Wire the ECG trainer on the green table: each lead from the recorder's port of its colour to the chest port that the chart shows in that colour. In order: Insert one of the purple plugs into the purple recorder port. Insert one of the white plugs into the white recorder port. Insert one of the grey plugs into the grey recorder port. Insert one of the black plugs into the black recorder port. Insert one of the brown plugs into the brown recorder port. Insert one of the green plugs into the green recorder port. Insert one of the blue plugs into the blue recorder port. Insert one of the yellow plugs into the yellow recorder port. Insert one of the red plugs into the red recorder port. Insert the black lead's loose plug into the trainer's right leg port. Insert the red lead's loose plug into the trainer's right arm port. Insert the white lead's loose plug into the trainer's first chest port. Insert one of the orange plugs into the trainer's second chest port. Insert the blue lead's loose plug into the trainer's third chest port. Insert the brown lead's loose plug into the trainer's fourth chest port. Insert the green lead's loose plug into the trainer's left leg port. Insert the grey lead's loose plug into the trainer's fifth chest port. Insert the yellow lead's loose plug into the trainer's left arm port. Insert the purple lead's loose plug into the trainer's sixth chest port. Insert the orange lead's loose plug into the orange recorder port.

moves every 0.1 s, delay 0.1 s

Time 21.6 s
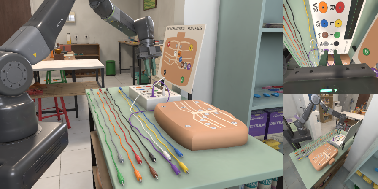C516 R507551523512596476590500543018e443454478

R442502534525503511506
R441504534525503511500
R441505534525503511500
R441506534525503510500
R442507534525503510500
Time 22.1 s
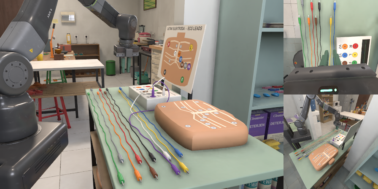C516 R475552542492598521592500539014e431443470

R444509533525503510500
R446513533525502509500
R448517532524502509500
R454521528522503508500
R461523525520502507500
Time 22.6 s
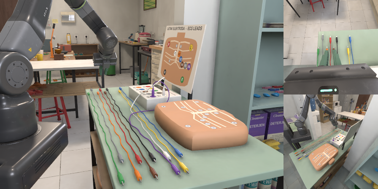C516 R444558561478576562594500534014e425442472

R470525521518502506500
R479527517516502505500
R487527512511501504500
R493525509506500502500
R496517504
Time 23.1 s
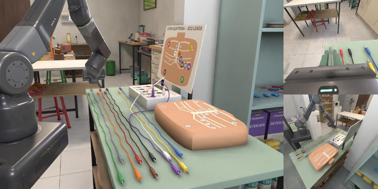C516 R429572572474552581595500530014e432456485

R498507500
hold
hold
hold
hold
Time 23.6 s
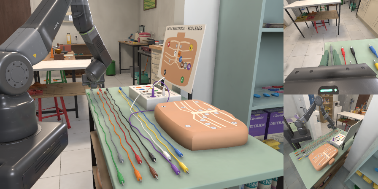C516 R428576573474550582595500530014e434460489

hold
R500500499
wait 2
R496502509
R493504518
R493507519
R495507514
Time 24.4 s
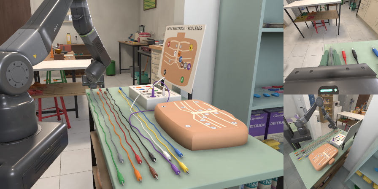C516 R427578578473550582595500531014e433462491

R496508509500501500500
R497508506
R498508503
R499506501500500500486
R499502500
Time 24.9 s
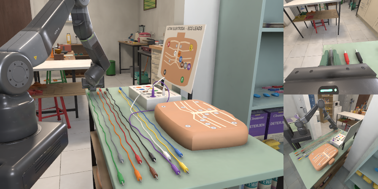C516 R425583583474550582595500530014e432467495

hold
hold
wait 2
R501490496
R502479493
R503471489499499499500
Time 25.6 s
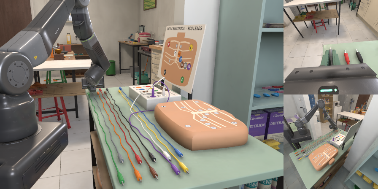C516 R425582582474550583596500530011e432467495

R503467487498498499500
R504462484496497499500
R507460480494497498500
R512465478493497497500
R514475479494498497500
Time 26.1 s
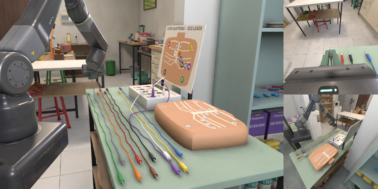C516 R428563575472555579594500534011e427450482

R510487487496499498500
hold
hold
hold
R514492485496499499500
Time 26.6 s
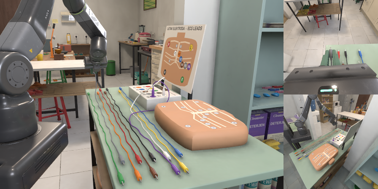C516 R433557569472561574593500536011e426445475

R531486471490498497500
R542485463486497494500
R546487461482497492500
R550488460479497491500
R552490460476497490500
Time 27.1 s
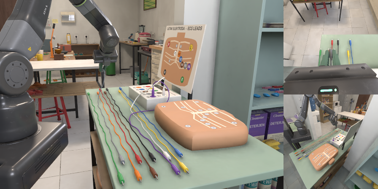C516 R449551555474576560592500540011e427439466

R552492461473498488500
R551493462472498486500
R549496464471498486500
R546498467470499486500
R541501470471499486500
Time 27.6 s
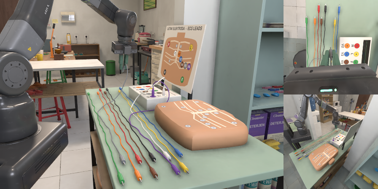C516 R478547535492598516590500544011e431440465

R538505473471499485500
R535510475471499485500
R532514477472499486500
R527519479480499490500
R522524482490499495500
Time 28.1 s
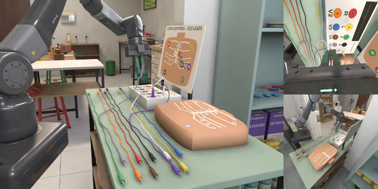C516 R499551521518591464589500545011e438453479

R514525487496500498500
R506523493
R501514497
R500504499
hold
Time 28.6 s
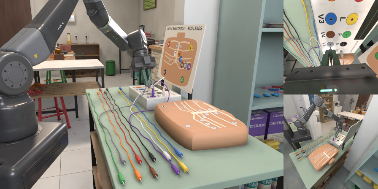C516 R507563515523586455589500545011e443460484

hold
R498503499
R498507499
R498508499
R498508499
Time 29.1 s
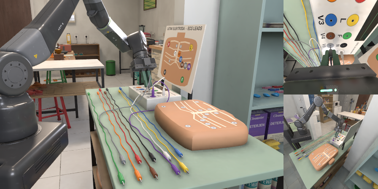C516 R506564515523587455589500545011e443461485

R499509499
R499511499
R499511499
R499510499
R499508499
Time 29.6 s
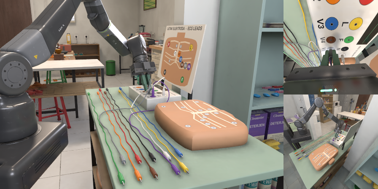C516 R506569515523586455589500545011e444463487

R499506499
R499502499
R499498499
R499497499
hold
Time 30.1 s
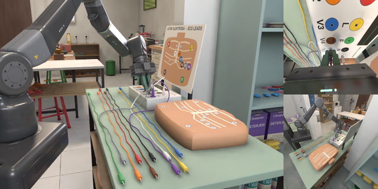C516 R506569515523586455589500545011e444463487

hold
R499497499500500500515
R499497499500500500507
hold
hold
R499500500
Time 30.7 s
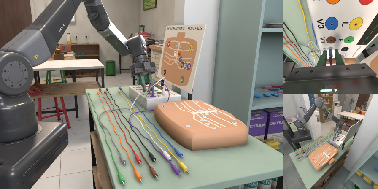C516 R506568515522587456589500545026e444463486

hold
hold
hold
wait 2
R495487505
R491476512501500500500
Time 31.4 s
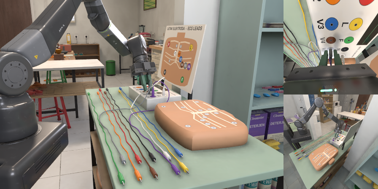C516 R506568515522587455589500545018e444463486

R488470518508500503500
R486470520515500507500
R482472520522500511500
R479478522528501514496
R475485525530501515500
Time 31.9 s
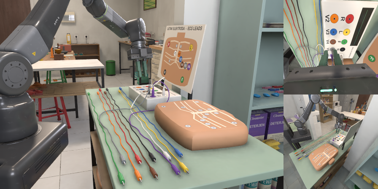C516 R498553526511597480589500545018e439453479

R471492527530501515500
R467498531530502514506
R464501533531502514500
R461504535531502514500
R459506538531503514500
